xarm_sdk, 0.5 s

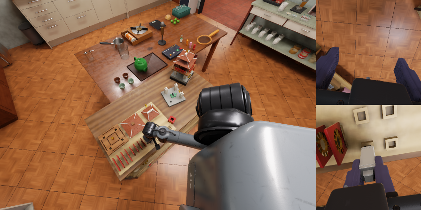R 255 -277 901, 0 0 -100, -64 -76 0, 23. L 320 480 1028, 0 0 -100, 0 -100 0, 94. Base. Head -80 60. Camera 172 -65 1772, 9 -49 -87, -98 -18 0
right.set_servo_cartesian([254.5, -276.7, 901.4, 179.9, 0.0, -40.1])
right.set_gripper_position(205)
left.set_servo_cartesian([320.5, 480.3, 1028.1, -180.0, 0.0, 0.0])
left.set_gripper_position(850)
base.move(0.0, 0.0, 0.0)
head.move(-79.6, 60.1)

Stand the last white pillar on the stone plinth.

right.set_servo_cartesian([260.6, -372.3, 921.1, 178.9, -8.0, -43.3])
right.set_gripper_position(0)
left.set_servo_cartesian([320.5, 479.9, 1027.9, -180.0, 0.0, 0.0])
base.move(-0.1, -0.1, 0.0)
head.move(-79.5, 60.1)
